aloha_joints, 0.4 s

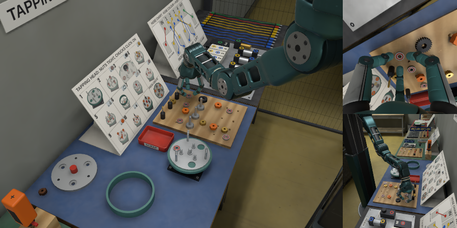R joints 26 36 52 -12 -50 -161, 573 -264 34, 0 0 -100, -76 65 0, 35, tips 0 -26 152, 22 13 152, -22 13 152. Torso joints 790. Base. Camera -31 573 846, 47 -56 -68, -77 -64 -1
[0.457, 0.634, 0.914, -0.218, -0.880, -2.807, 0.23, 0.000, -0.026, 0.152, 0.022, 0.013, 0.152, -0.022, 0.013, 0.152, 0.790, 0.000, 0.000, 0.000]

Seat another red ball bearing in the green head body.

[0.457, 0.648, 0.819, -0.234, -0.799, -2.781, 0.23, 0.000, -0.026, 0.152, 0.022, 0.013, 0.153, -0.021, 0.013, 0.153, 0.790, 0.000, 0.000, 0.000]
